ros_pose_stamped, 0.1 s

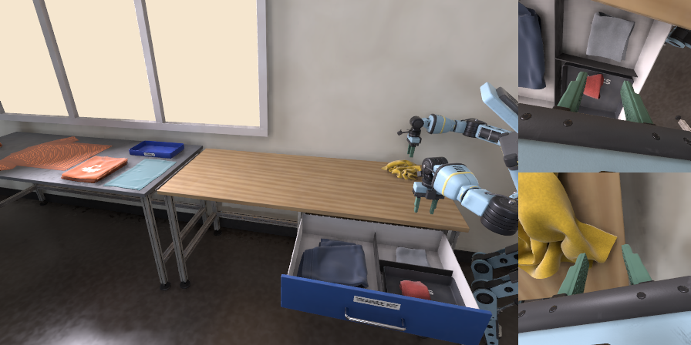R 587 -431 267, -1 3 -100, 34 -94 -3, 49. L 441 321 311, -1 0 -100, -95 -30 0, 50. Base. Camera 455 1591 1031, 49 -76 -44, -85 -53 -3
right_pose: {position: {x: 0.5866, y: -0.4309, z: 0.2672}, orientation: {x: -0.985, y: -0.172, z: 0.003, w: 0.014}}
right_gripper: {position: 0.0486}
left_pose: {position: {x: 0.4414, y: 0.3212, z: 0.3110}, orientation: {x: 0.805, y: -0.593, z: -0.003, w: 0.001}}
left_gripper: {position: 0.0497}
base: {forward: 0.0000, left: 0.0000, turn_left: 0.000}

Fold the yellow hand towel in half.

right_pose: {position: {x: 0.5865, y: -0.4363, z: 0.2424}, orientation: {x: -0.983, y: -0.184, z: 0.007, w: 0.021}}
right_gripper: {position: 0.0426}
left_pose: {position: {x: 0.4414, y: 0.3214, z: 0.3108}, orientation: {x: 0.806, y: -0.592, z: -0.003, w: 0.001}}
